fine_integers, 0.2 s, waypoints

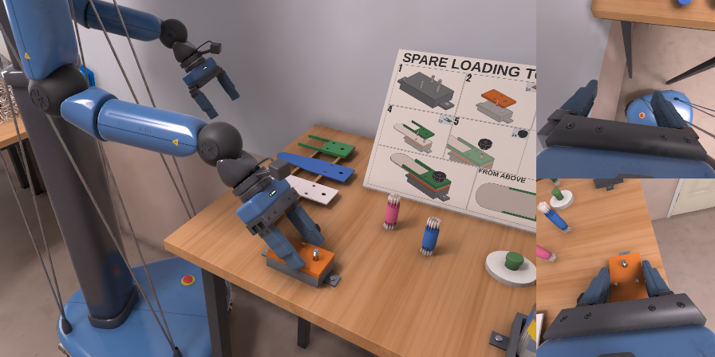R 511 -345 893, 67 -30 -68, -41 -91 -1, 57. L 245 200 915, 57 -8 -82, -38 -91 -18, 94. Base. Camera 536 -882 1367, -13 84 -53, 99 15 -1
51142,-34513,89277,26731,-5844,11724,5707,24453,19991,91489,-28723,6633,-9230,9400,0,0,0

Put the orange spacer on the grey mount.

51152,-34508,89082,26731,-5839,11718,7107,24451,19994,91485,-28723,6632,-9231,9400,5,12,3
